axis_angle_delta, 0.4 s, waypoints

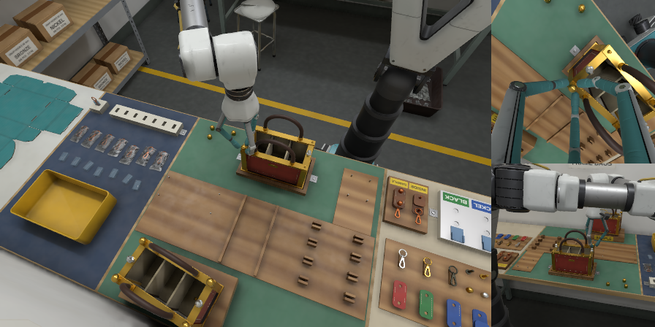R 417 -314 132, 0 0 -100, -39 92 0, 18, tips 0 -15 198, 11 8 198, -13 12 199. Base. Camera 773 -84 740, -44 -28 -86, -49 87 -4

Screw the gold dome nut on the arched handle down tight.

position: 0.0 0.0 0.1; rotation: 0.00 0.00 1.00 16.5; gripper: 2.4; thumb: 0.0 -0.4 0.2; index: 0.5 0.2 0.1; middle: -0.4 -0.2 0.1
base: 0.0 0.0 0.0
